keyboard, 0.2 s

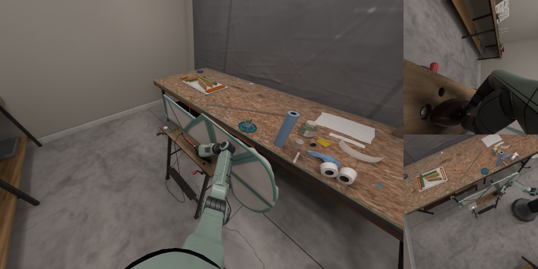R 23 752 677, 0 76 65, -100 1 -1, 2, tips 20 41 148, 21 71 150, 8 54 76, -13 52 67. Base. Head -31 40. Camera 1558, 0 65 76, 100 0 0

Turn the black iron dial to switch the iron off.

> q1 x2 thumb 1 -8 2 index -2 10 3
